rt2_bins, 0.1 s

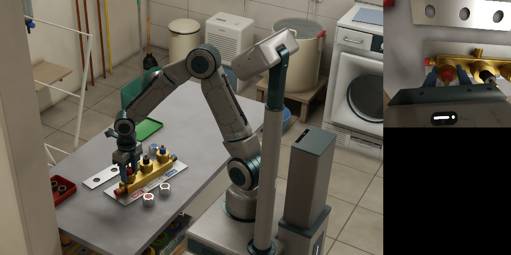R 475 113 71, -1 0 -100, -2 -100 0, 46. Base. Camera -637 1405 1387, 46 -70 -55, -84 -55 0

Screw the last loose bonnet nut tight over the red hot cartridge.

0 128 128 128 128 128 82 172 128 128 128
